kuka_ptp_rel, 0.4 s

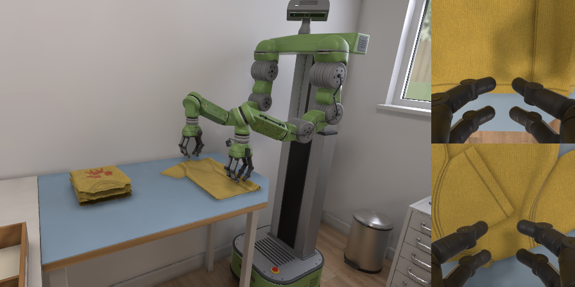R joints -4 3 45 66 116 153 120, 530 -165 872, -1 0 -100, 100 0 -1, 30, tips 18 -23 146, 18 23 147, -18 22 146, -18 -22 146. L joints -5 -14 66 59 123 144 128, 492 164 867, -1 0 -100, -100 -1 1, 16, tips 18 16 145, 18 -16 145, -18 -16 145, -18 15 145. Torso joints 700. Base. Camera 1133 945 1282, -54 -80 -27, -84 54 7

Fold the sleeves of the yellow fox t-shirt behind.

R: PTP_REL {A1 -1.20, A2 19.48, A3 -16.45, A4 -8.58, A5 9.66, A6 -12.22, A7 10.85}
R: GRIP(31.2)
L: PTP_REL {A1 0.66, A2 14.07, A3 -9.54, A4 -6.92, A5 3.59, A6 -4.80, A7 2.92}
L: GRIP(21.7)
L: SET_ring({ring_x 0.0, ring_y 1.2, ring_z 0.6})
